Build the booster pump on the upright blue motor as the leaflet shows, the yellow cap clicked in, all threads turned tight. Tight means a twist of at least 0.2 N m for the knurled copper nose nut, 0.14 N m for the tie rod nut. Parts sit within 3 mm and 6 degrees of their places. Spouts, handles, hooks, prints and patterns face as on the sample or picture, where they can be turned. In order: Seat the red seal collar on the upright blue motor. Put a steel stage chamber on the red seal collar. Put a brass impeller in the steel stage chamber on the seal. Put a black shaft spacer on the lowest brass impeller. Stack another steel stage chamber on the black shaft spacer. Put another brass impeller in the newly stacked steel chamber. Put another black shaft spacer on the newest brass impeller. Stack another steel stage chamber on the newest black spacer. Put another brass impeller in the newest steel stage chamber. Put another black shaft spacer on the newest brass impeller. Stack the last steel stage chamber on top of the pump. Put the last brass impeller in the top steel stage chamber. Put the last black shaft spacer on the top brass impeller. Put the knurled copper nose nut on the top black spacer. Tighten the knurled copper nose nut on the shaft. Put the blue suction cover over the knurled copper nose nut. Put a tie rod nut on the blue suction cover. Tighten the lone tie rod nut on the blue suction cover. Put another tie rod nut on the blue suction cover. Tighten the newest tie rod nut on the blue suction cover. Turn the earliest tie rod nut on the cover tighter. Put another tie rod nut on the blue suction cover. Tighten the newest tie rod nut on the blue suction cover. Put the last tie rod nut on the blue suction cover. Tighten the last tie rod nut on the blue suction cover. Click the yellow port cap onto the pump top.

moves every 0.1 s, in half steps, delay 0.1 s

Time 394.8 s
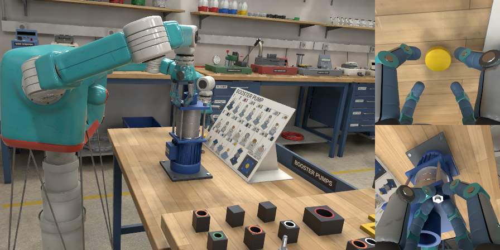C516 R499558523503600506439497579016t500488623i518500623m500518623r483500623e475508451 L526610635500600500587500451060t500537623i537500623m500464623r464500623e461540662

Rt500511493i482500491m500481491r519500490
Rt500519486i471500480m500470480r530500479
Rt500522483i471500478m500470477r530500476
Rt500517488i479500486m500477484r523500484
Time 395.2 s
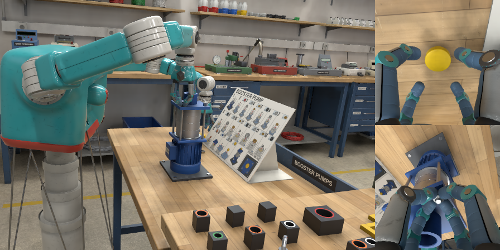C516 R500558523503600506439497579007t500491621i510500619m500512621r489500620e476508451 L526610635500600500587500451060t500537623i537500623m500464623r464500623e461540662

R496494502500514500500t500516489i480500487
R496494502500528500500t500518487i477500484m500474481r526500481
R496494502503534501500t500520485i474500481m500471477r528500478
R494494502503536501500
